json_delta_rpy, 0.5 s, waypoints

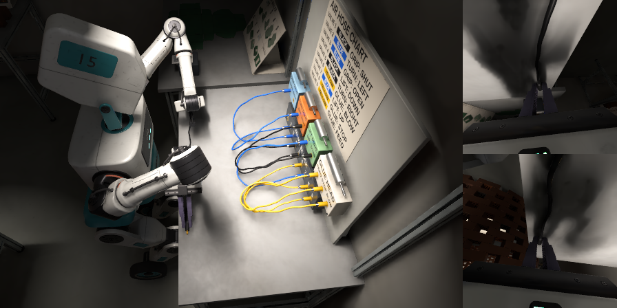R 251 -234 17, -1 -71 -70, 100 -1 0, 13. L 258 381 17, -15 69 -71, -98 -21 0, 14. Base. Camera 374 -655 1037, 6 58 -82, 100 -10 0

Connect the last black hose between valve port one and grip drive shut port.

{"right": {"position": {"x": 110.7, "y": 43.7, "z": 137.0}, "rotation": {"roll": 0.3, "pitch": -7.8, "yaw": 16.6}, "grip": 0.00}, "left": {"position": {"x": 114.2, "y": -5.0, "z": 137.4}, "rotation": {"roll": 1.4, "pitch": -7.8, "yaw": -19.2}, "grip": 0.00}, "base": {"forward": -0.2, "left": 0.0, "turn_left": 0.0}}
